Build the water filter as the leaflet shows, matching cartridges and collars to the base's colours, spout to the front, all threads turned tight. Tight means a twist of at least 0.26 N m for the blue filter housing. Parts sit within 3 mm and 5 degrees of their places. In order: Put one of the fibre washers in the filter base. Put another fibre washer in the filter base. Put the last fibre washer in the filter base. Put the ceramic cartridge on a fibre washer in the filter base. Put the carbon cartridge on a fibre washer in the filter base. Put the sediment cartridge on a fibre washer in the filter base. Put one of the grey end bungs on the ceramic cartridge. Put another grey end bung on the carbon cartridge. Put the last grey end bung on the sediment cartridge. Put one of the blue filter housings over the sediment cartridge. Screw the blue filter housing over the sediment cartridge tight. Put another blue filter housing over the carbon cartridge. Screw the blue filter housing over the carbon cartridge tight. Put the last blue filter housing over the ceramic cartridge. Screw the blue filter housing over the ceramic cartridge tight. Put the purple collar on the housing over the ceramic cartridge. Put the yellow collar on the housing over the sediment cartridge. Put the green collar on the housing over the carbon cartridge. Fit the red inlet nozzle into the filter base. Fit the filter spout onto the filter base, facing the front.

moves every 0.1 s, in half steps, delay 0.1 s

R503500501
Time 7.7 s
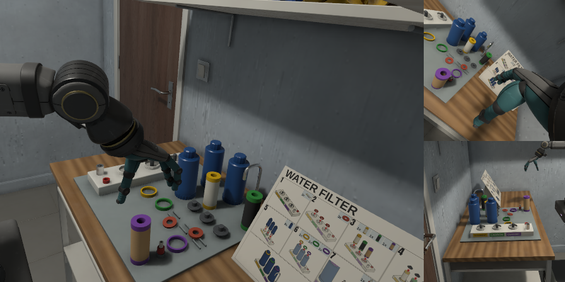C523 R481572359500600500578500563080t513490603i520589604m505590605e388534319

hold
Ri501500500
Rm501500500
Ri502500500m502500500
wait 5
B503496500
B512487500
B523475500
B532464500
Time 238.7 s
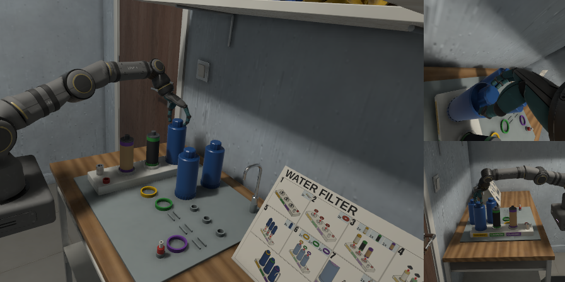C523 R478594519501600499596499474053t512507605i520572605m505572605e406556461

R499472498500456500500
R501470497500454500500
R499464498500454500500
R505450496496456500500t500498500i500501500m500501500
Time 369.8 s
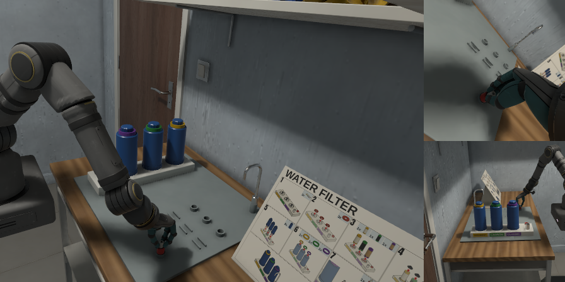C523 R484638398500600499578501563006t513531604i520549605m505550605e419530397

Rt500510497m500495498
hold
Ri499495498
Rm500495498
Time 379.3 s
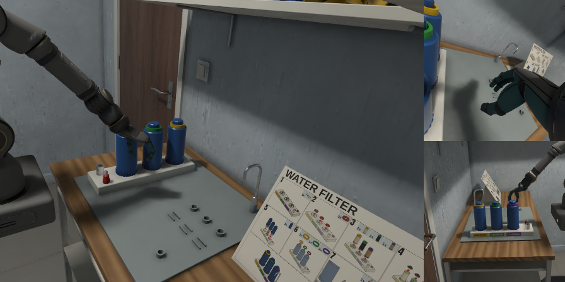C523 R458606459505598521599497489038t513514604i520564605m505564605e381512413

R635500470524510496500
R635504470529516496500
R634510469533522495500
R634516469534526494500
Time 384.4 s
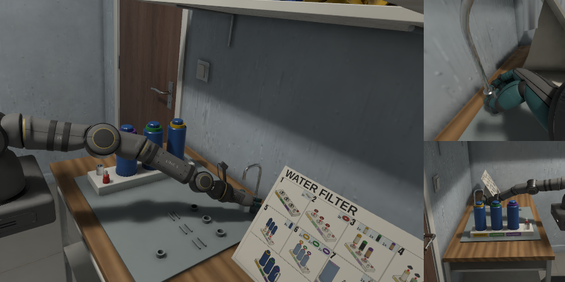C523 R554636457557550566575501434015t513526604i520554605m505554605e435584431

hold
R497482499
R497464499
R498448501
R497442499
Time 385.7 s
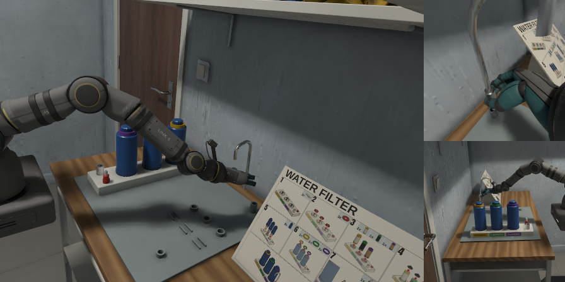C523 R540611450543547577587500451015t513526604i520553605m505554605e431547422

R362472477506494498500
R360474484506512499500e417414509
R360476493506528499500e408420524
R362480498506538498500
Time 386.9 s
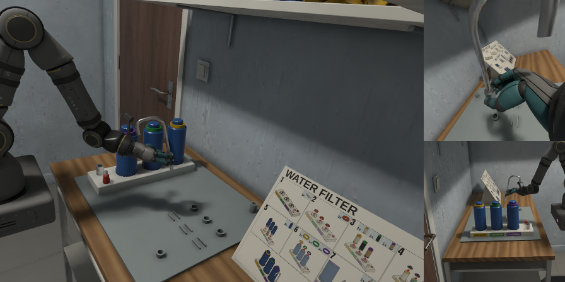C523 R477599448576538553557501418015t513526604i520553605m505554605e393516425

R408494524500552500500
R409494526499552503500
R410496530499550503500
R414496533500550504500
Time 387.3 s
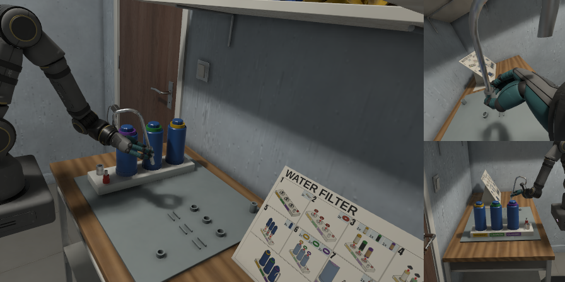C523 R462598452588537529531501405015t513526604i520553605m505554605e388516429

R415498536500550504500
R417498540501552506500
R419500544501552506500
R422500546501550508500
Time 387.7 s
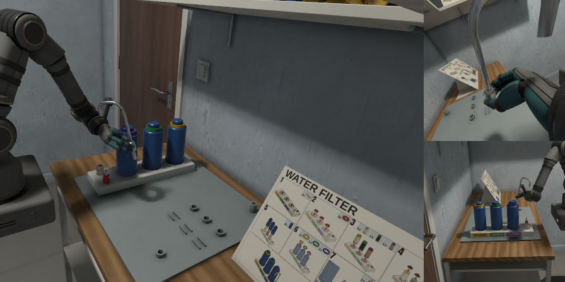C523 R447597457592539502502501400015t513526604i520553605m505554605e387519436

R426502551501550508500
R427504553502550510500
R430510554502550510500
R430518556502550510500
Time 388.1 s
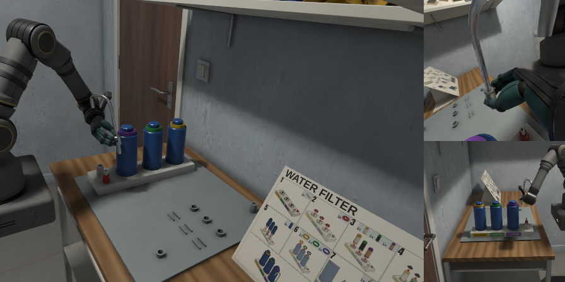C523 R433597464587543476473501404015t513526604i520553605m505554605e388525446

R430530556504550509500
R434544554504548509500i498488496m500488496
R444564546505542507500
R455580537502534506500
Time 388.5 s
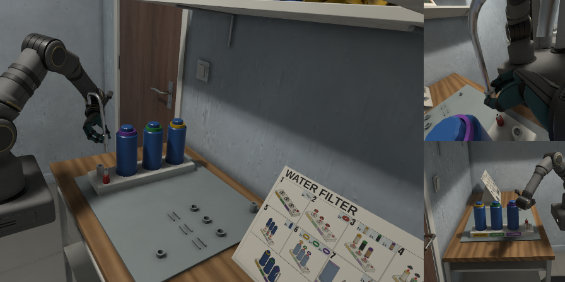C523 R421601473574548454447501415015t513526604i520553605m505554605e390535456

R471580523503522503500
R485568511
R494540502503504501500
R500520500
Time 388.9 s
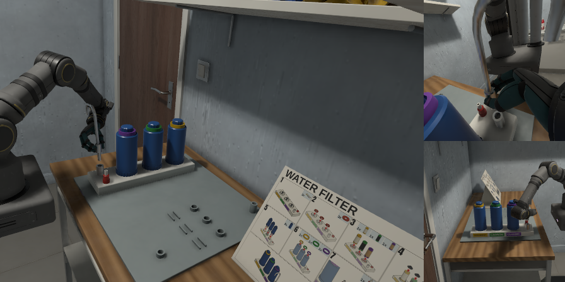C523 R414614478565550443434500425015t513526604i521553605m506554606e391546463

hold
hold
hold
hold
hold
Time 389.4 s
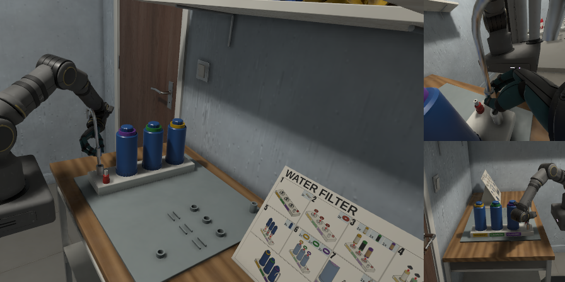C523 R414617478565551443434501425015t513526604i521553605m506554606e392548464

R503498497
hold
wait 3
R504498498504502505500
R506498499508502509500
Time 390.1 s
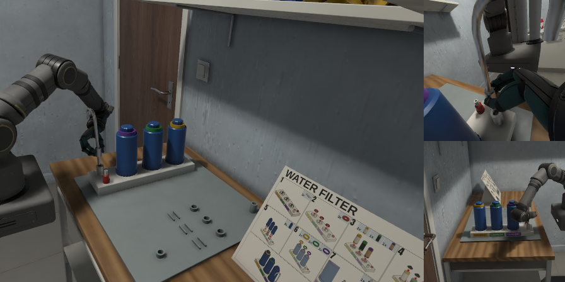C523 R414617478565551443434501425015t513526604i521553605m506554606e392548464

R506498499512504512500
R507500501514502513500
R506500499512502512500
R506500499508502509500
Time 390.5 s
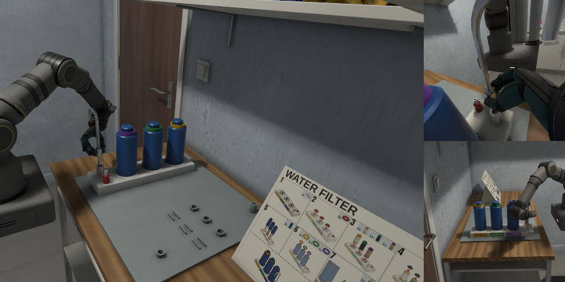C523 R415617478561558445433501426015t513526604i521553605m506554606e393546462

R504504498
R502508499
R501510497
R501510497
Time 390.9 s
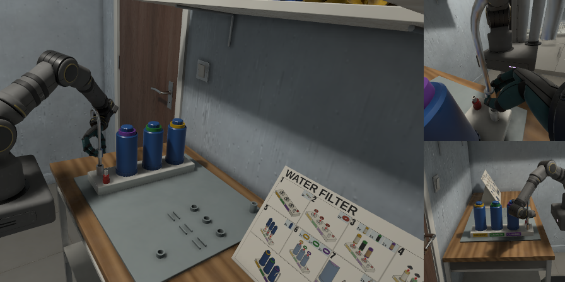C523 R415618478558562447432501427015t513526604i521553605m506554606e394545461

R502510499
R502508499
R502506499
hold
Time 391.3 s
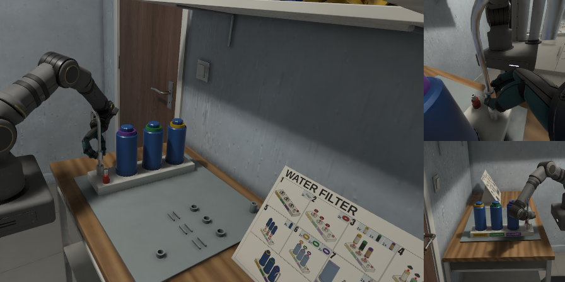C523 R415620478558562447432501427015t513526604i521553605m506554606e395546462

hold
hold
R502512499
R502526499t504522492m499487494
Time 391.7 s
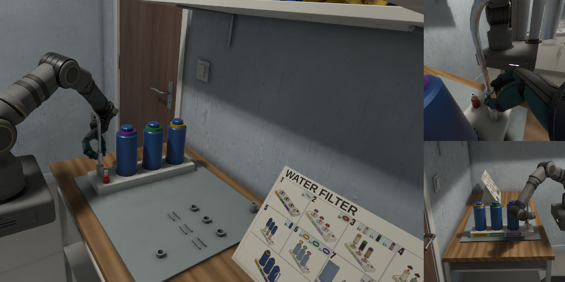C523 R415620478558562447432501427015t513526604i521553605m506554606e395546462

R502536499
R501532497t502517494i498491497m499490496
R501522497t500506498i499497499m500497499
Rt499500500i500501500m500501501
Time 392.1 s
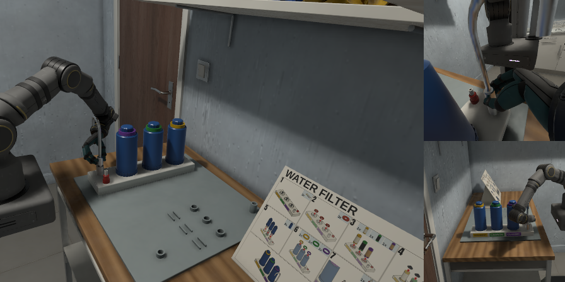C523 R415626478558562447432501427016t513525604i520553605m506554605e395549464

R502502499t499499500i500502500m500502500
R502500499t500499500i500502500m500502500
Rt500498500i500502500m500502500
Rt500498500i500502500m500503500
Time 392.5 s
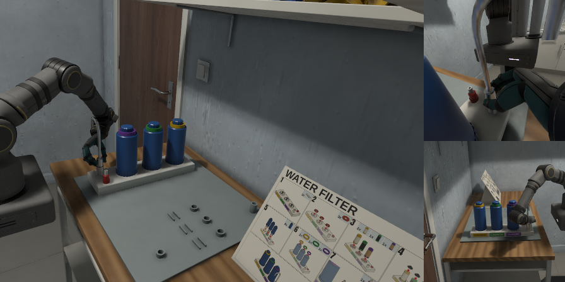C523 R415626478558562447432501427020t513523604i520556605m506557606e395550464

hold
R501496497t500498500
R501486497m500500499
R502472499
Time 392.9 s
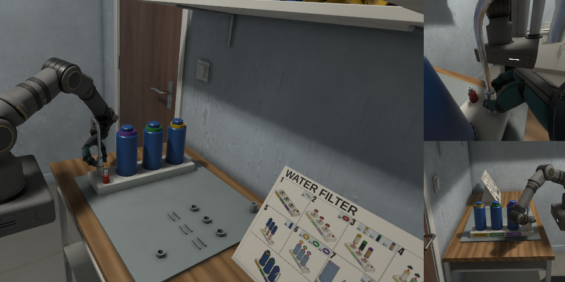C523 R415626478558562447432501427024t513521604i520557605m506559606e395550464

R502466499
R502468499
hold
R502490499
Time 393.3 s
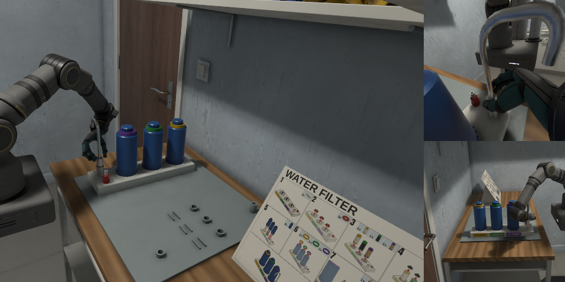C523 R415621478558562447432501427025t513521604i520557605m506559605e395547462

hold
Rt500502500i500498500m499498500
Rt500505500i500496500m499496500
Rm500496500
Rt500504500i500496500m500496500
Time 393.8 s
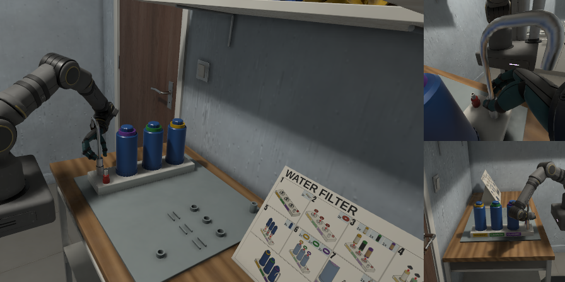C523 R415621478558562447432501427021t513522604i520556605m505557605e395547462

Rt500503500i500496500m500495500
Rt500503500i500496500m500501500
Rt500504500i500495500
Rt500504500i500495500
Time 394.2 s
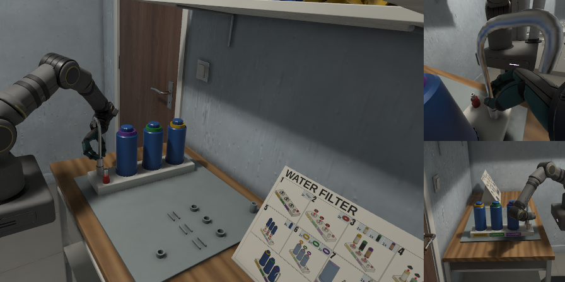C523 R415621478558562447432501427013t513527604i520551605m505554606e395547462

Rt500504500i499495500
Rt500504500i499495500
Rt500500499i499498500
Rt501507497i499496498m500496499
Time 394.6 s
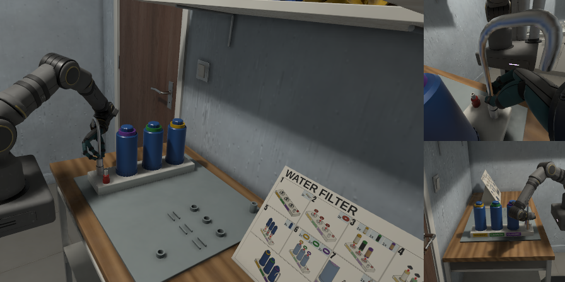C523 R415621478558562447432501427009t513530605i520547606m505556605e395547462

Rt501515494i498493496m500492497
Rt502521491i498491495m499490496
Ri498491496
hold
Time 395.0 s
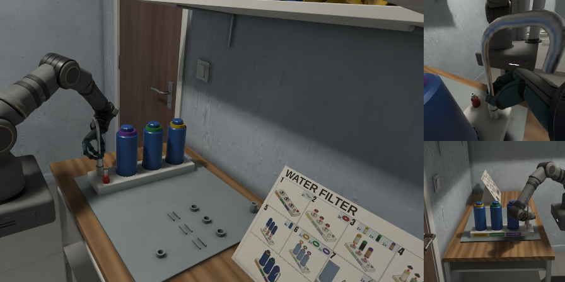C523 R415621478558562447432501427005t513532603i519545604m506554604e395547462

Rt502520491i498491496m500491496
hold
hold
R499498498502492499500
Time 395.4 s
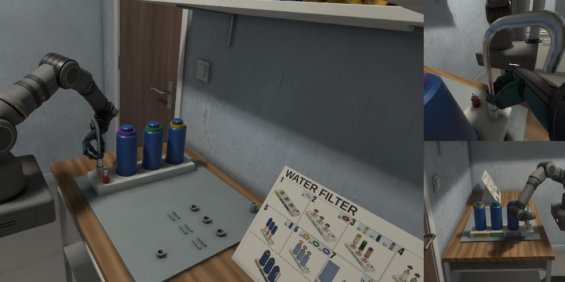C523 R415621478558562447432501427004t513533603i519545604m506554604e395547462

R499498498502484499500
R497498499500480500500
R497500499500482500500
hold
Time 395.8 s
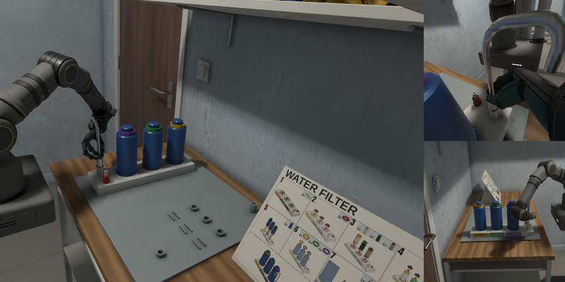C523 R415621478561562451437501422004t513533603i519544604m506554604e394545462

R499500498500494500500
hold
R500498500
hold
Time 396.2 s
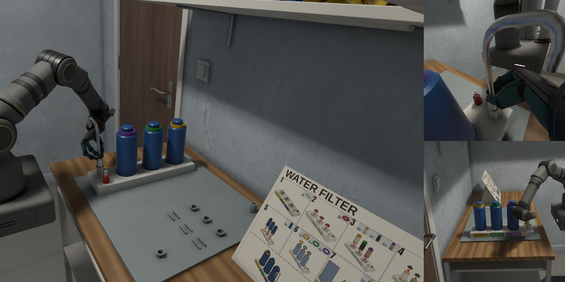C523 R415621478564562454441501419003t513533603i519544604m506554604e393544462

R500500500
R500506500500502500500
R500512500
R500518500
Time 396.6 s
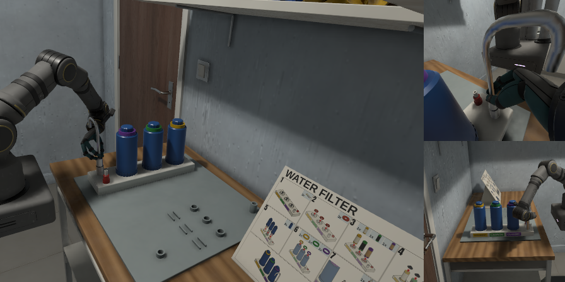C523 R415621478564562454441501419003t513533603i519544604m506554604e393545462

R500524500
R500528500
R500530500
hold
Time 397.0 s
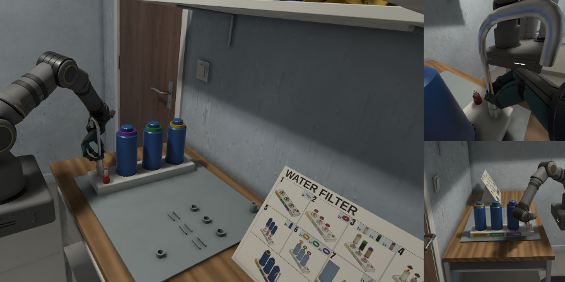C523 R415622478564562454441501420004t518533603i520545604m506555604e393546462

R500522500
hold
hold
R500522500
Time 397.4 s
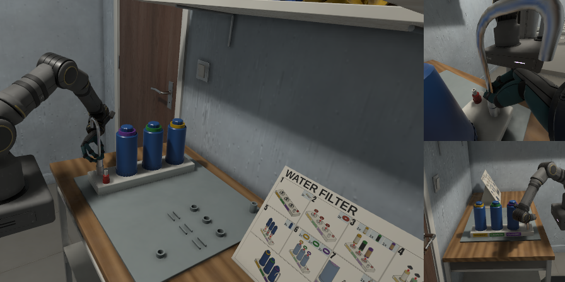C523 R415623478564561454441501419004t521534603i520546605m506555604e393547463

R500524500
hold
Rt495518492
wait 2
R501514497
R501506497
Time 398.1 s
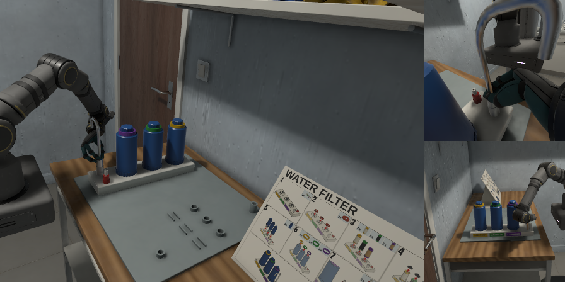C523 R415623478564561453441501419004t522534603i521546605m506555604e393547463

R501500497
R500496500503502501500
R500494500
R500492500
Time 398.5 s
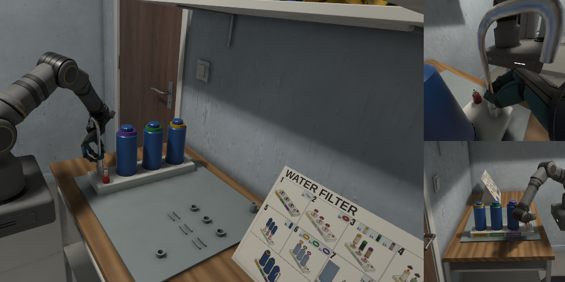C523 R415623478563562454441501420004t519534603i520546605m506555604e393546462

R498492501
hold
hold
Rt500519491
hold
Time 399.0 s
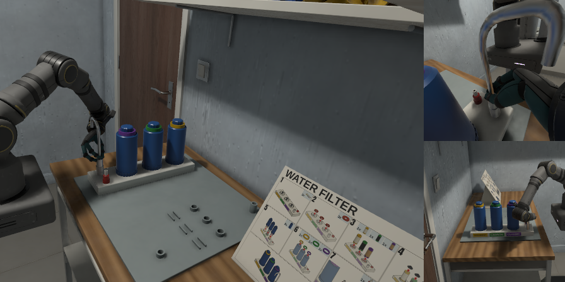C523 R416622478563562454440501420004t517534603i520545605m505555605e394545462

Rt500515494i499493498m499492498
Rt500505498i500498499m500497499
Rt500499500i500501500m500501500
Rt500499500
Rt500499500i499502500m500502500
Rt500499500i500502500m500502500
Rt499493500i500507500m500506500
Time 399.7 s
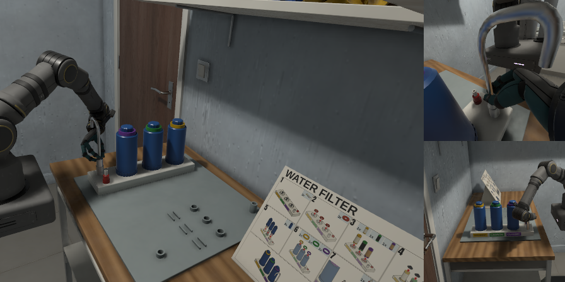C523 R415622478563562454440501420009t517531604i520548605m506557605e393545462

Rt497487500i500513499m500507500
Rt496487501i500512500
Rt497492500i500507500m500501500
R500500500m500498501
